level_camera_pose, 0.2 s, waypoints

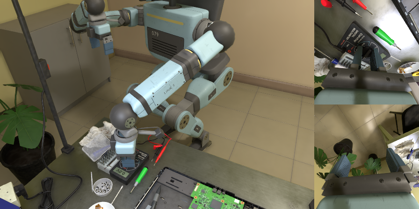R -246 390 979, 0 100 -1, 68 0 -74, 94. L -110 590 534, -1 100 -1, -1 -1 -100, 24. Camera 629, -2 58 82, 100 4 0
R438598495500600499568500426094 L473647383499600499499499400024

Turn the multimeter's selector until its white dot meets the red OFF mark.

R438598494500600500568500426094 L473654383499600499543500410024
